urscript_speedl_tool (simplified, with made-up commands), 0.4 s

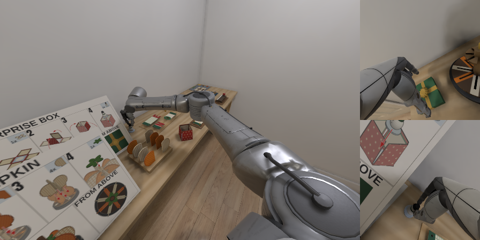R -321 454 626, 0 100 0, -88 0 47, 8, tips 16 32 134, 17 66 136, 7 47 80, -11 43 72. L -729 453 19, 0 100 0, 90 0 -43, 68, tips 9 6 134, 16 -108 135, 6 -47 80, -11 -44 71. Base. Camera 513, 0 56 83, 100 0 0

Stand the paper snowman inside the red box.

right: speedl(in_tool([0.000, 0.000, 0.000, 0.00, 0.00, 0.00]), a=5)
right: rq_move(252)
right: set_thumb([0.002, 0.013, 0.000])
right: set_index([0.001, -0.006, 0.001])
right: set_middle([0.000, 0.000, 0.000])
right: set_ring([0.000, 0.000, 0.000])
left: speedl(in_tool([0.000, 0.000, 0.000, 0.00, 0.00, 0.00]), a=5)
left: rq_move(88)
left: set_thumb([0.000, 0.000, 0.000])
left: set_index([0.000, 0.000, 0.000])
left: set_middle([0.000, 0.000, 0.000])
left: set_ring([0.000, 0.000, 0.000])
set_base([0.000, 0.000, 0.000])
